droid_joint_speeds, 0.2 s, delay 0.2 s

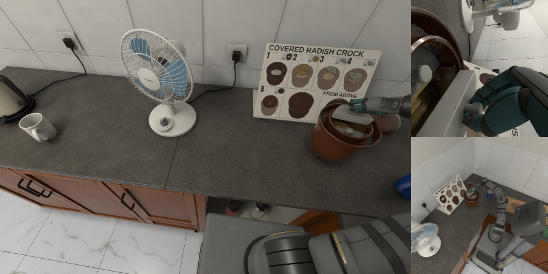R joints 77 55 61 63 13 73 -130, 527 -258 193, 61 4 -79, 15 97 17, 13, tips 14 27 104, 18 52 105, 4 53 105. Torso joints 485. Base. Camera 13 168 643, 59 9 -80, 15 -99 0

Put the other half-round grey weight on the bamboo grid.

[0.02, -0.03, 0.04, 0.06, -0.10, -0.03, 0.00, 1.00, 0.000, 0.000, 0.000, 0.000, 0.000, 0.000, 0.000, 0.000, 0.000, 0.000, 0.000, 0.000, 0.00]
